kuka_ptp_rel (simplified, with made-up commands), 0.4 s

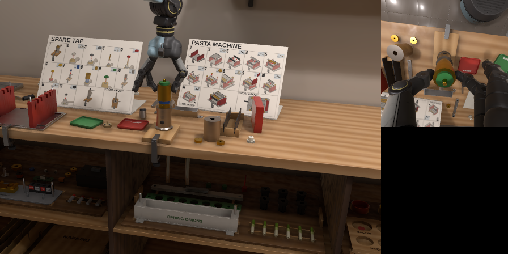R joints 39 39 6 88 -4 53 -127, 668 -422 174, 0 1 -100, -10 100 1, 43, tips 0 -35 176, 30 95 177, 0 32 178, -30 98 176. Torso joints 557. Camera -794 -851 600, 91 21 -35, 23 -97 3

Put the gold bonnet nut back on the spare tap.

PTP_REL {A1 -0.05, A2 0.63, A3 0.00, A4 0.27, A5 -0.11, A6 -0.89, A7 0.13}
GRIP(28.8)
